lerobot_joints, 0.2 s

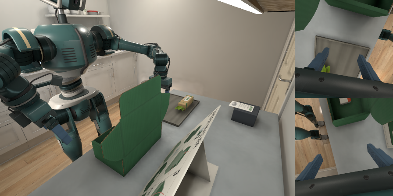R joints 67 72 -59 106 100 -90 -56, 423 -316 230, 2 31 -95, 100 -2 2, 110. L joints 71 41 -75 97 76 -94 -35, 478 182 143, 0 -1 -100, -100 0 0, 71. Torso joints 485. Base. Camera 853 -456 517, -52 73 -45, 82 58 -1
{"right_j1.pos": 66.6, "right_j2.pos": 72.0, "right_j3.pos": -58.7, "right_j4.pos": 106.0, "right_j5.pos": 100.2, "right_j6.pos": -89.7, "right_j7.pos": -56.3, "right_grip.pos": 100, "left_j1.pos": 71.2, "left_j2.pos": 40.6, "left_j3.pos": -75.2, "left_j4.pos": 97.1, "left_j5.pos": 76.5, "left_j6.pos": -93.5, "left_j7.pos": -35.5, "left_grip.pos": 64, "t1.pos": 485.1, "forward.pos": 0.0, "left.pos": 0.0, "turn_left.pos": 0.0}

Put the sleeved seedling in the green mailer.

{"right_j1.pos": 66.6, "right_j2.pos": 71.9, "right_j3.pos": -58.7, "right_j4.pos": 106.0, "right_j5.pos": 100.1, "right_j6.pos": -89.8, "right_j7.pos": -56.2, "right_grip.pos": 100, "left_j1.pos": 70.2, "left_j2.pos": 46.9, "left_j3.pos": -74.1, "left_j4.pos": 95.7, "left_j5.pos": 77.0, "left_j6.pos": -92.2, "left_j7.pos": -43.0, "left_grip.pos": 64, "t1.pos": 485.1, "forward.pos": -0.1, "left.pos": 0.1, "turn_left.pos": 0.0}
